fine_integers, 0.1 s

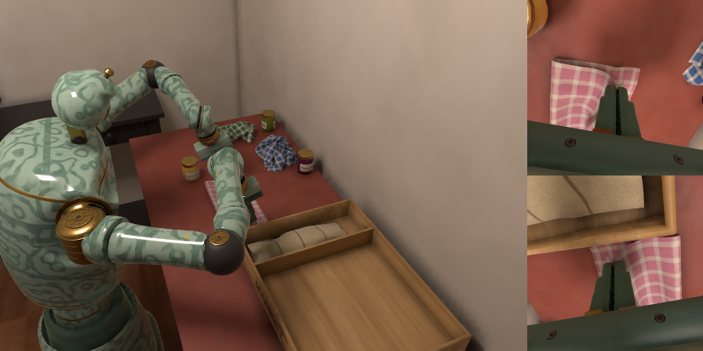R 528 -144 68, 31 -1 -95, -95 0 -31, 2. L 525 119 69, 31 -1 -95, 95 -1 31, 2. Base. Camera 239 -1020 906, 28 75 -60, 93 -35 -1
52756,-14414,6834,-20591,20575,-3362,209,52498,11936,6934,20582,20416,3200,205,0,0,0

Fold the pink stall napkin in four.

54182,-14433,5252,-20259,20272,-3758,298,53932,11924,5354,20343,20171,3627,297,18,0,0
